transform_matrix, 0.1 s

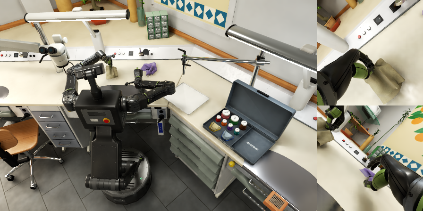R 587 -144 65, 71 5 -70, 68 19 71, 41, tips 15 19 124, 24 75 125, 7 75 125, -10 40 66, -22 39 60. L 695 137 80, 0 0 -100, -100 -1 0, 0, tips 20 -45 122, 21 -57 125, 7 -52 124, -10 -43 56, -22 -42 51. Base. Camera -938 -536 1235, 69 10 -71, 8 -99 -6
right matrix: -0.164 0.683 0.712 0.587 0.981 0.186 0.049 -0.144 -0.099 0.707 -0.700 0.065; gripper: 0.041; thumb: 0.015 0.019 0.124; index: 0.024 0.075 0.125; middle: 0.007 0.075 0.125; ring: -0.010 0.040 0.066; little: -0.022 0.039 0.060
left matrix: 0.014 -1.000 0.001 0.695 -1.000 -0.014 -0.002 0.137 0.002 -0.001 -1.000 0.080; gripper: 0.000; thumb: 0.020 -0.045 0.122; index: 0.021 -0.057 0.125; middle: 0.007 -0.052 0.124; ring: -0.010 -0.043 0.056; little: -0.022 -0.042 0.051
base: 0.000 0.000 0.000

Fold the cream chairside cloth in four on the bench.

right index: 0.024 0.074 0.125; little: -0.021 0.039 0.060
left matrix: 0.014 -1.000 0.001 0.694 -1.000 -0.014 -0.002 0.136 0.002 -0.001 -1.000 0.085; thumb: 0.020 -0.072 0.107; index: 0.020 -0.039 0.117; middle: 0.005 -0.040 0.116; ring: -0.011 -0.043 0.056; little: -0.021 -0.041 0.052
